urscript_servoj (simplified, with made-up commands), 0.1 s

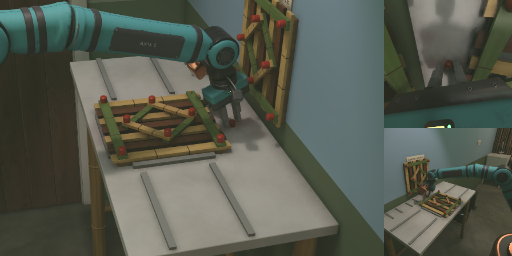R joints 11 31 74 3 58 -100, 998 -174 19, 27 -1 -96, -96 4 -27, 26. Camera 56 -1249 853, 52 68 -52, 81 -58 4
servoj([0.1932, 0.5487, 1.2935, 0.0500, 1.0202, -1.7457])
rq_move(195)

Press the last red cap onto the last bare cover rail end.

servoj([0.1930, 0.5503, 1.2947, 0.0503, 1.0170, -1.7460])
